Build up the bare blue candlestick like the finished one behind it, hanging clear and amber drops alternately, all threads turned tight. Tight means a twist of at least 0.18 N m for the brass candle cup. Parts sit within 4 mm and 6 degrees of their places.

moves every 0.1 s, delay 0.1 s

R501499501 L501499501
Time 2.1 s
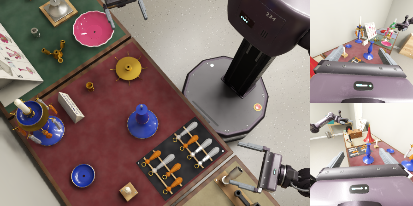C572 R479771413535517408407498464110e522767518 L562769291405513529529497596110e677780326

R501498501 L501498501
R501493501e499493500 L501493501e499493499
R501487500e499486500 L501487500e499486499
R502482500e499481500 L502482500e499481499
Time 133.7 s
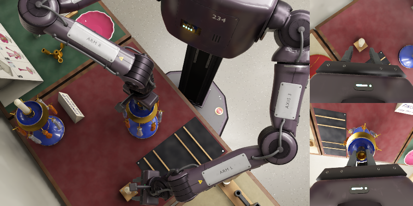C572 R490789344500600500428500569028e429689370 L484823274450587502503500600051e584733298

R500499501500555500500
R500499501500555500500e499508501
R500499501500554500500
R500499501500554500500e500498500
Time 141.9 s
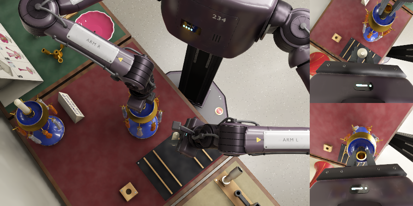C572 R490789343500600500545500590027e428692371 L517781314454587519538500592019e623714298

R500500501500533500500e500503500 L521470522501507500500
R500500501500533500500 L512472513500506500500
R500500501500533500500 L505483506
R500499501500532500500 L501494502
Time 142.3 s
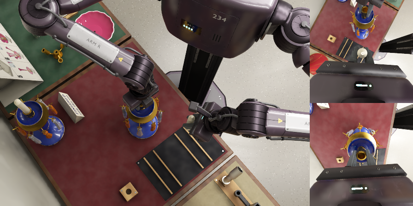C572 R490789343500600500582500558027e428693371 L527769323456587523548501588019e631708301

R500499501500521500500
hold
hold
R500500502500502500500
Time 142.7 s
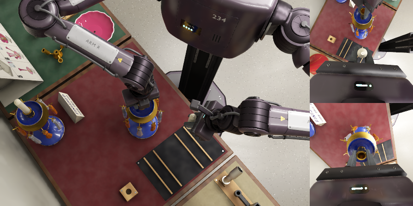C572 R490789343500600500595500532028e428694371 L528767323457587524548500588019e631708301

hold
L499499502
L498499502
hold
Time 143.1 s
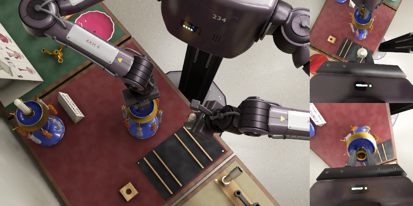C572 R490789343500600500595500532028e428694372 L527767323457587524548500588019e631708301

hold
hold
R500500502500501500522
hold
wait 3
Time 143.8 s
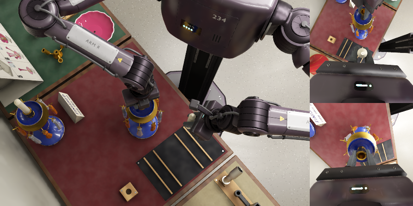C572 R490789343500600500595500531028e428694372 L527767323457587524548500588019e631708301

R500499501
hold
hold
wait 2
R500482501e503478500
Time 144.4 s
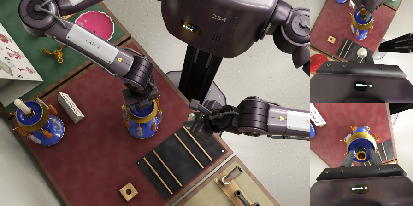C572 R490789344500600501595500531050e428694372 L527767323457587524548500588019e631708301

R497466500499500500500e502458506
R484465497497500502500e496460518
R468474494495500503500e489476530 L498499503
R455487490493500504500e484492536 L487499509500495500500
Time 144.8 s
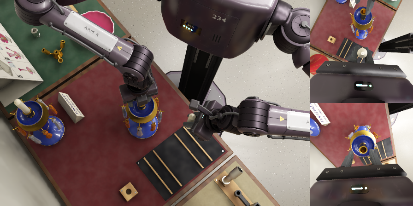C572 R487778342499600498595502531050e427681375 L527767323457587524548500588019e631708301

R446498488492500505500e483502537 L475498517500490500500
R443502487491500506500 L466497523500487500500
R445503487491500506500 L462497526500485500500
R446502487491500506500 L462497527500484500500
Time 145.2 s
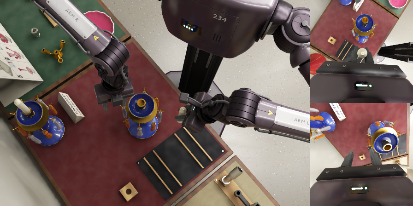C572 R465776337492599486595512530050e420680392 L518767329454587518537500593019e620710296

R448501487491500506500 L464497527500485500500
R455501490492500506500 L470501524500490500500
R465501492494500504500 L477504519500495500500
R481500495496500503500 L489503510
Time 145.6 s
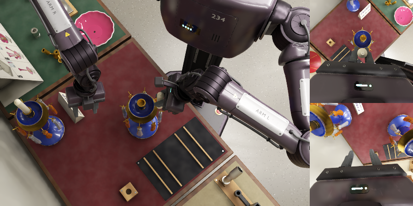C572 R442777331484595474593523528050e416686408 L501766340452587509517500598019e594712291

hold
L503499500500500501500
hold
hold
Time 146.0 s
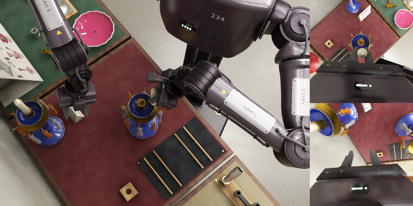C572 R437777330482594471593527527050e416687411 L498767342451587508515500599019e589713291

hold
hold
hold
hold
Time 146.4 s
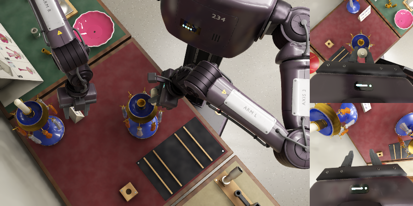C572 R437777330482594471593527527050e416687411 L498767343451587508516500599019e589713291

hold
hold
hold
L503499500
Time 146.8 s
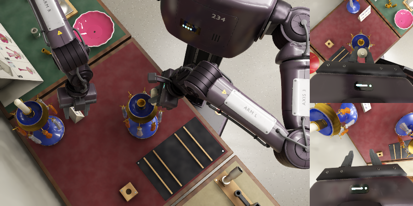C572 R437777330481594471593527527050e416687411 L498767342451587508516500599019e589713291

hold
hold
hold
L488500502
